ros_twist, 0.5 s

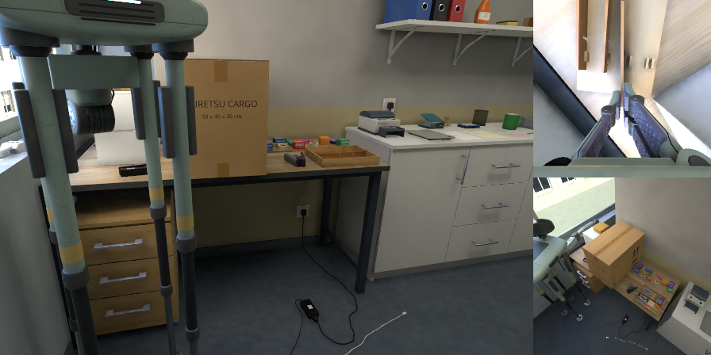R 941 -150 795, 8 -15 -99, -83 -56 2, 3. Base. Camera -916 173 1194, 76 -56 -33, -59 -81 2

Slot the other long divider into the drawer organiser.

twist: {linear: {x: 0.009, y: 0.006, z: 0.058}, angular: {x: 0.01, y: -0.04, z: -0.08}}
gripper: {position: 0.000}
cmd_vel: {linear: {x: 0.000, y: 0.000}, angular: {z: 0.000}}
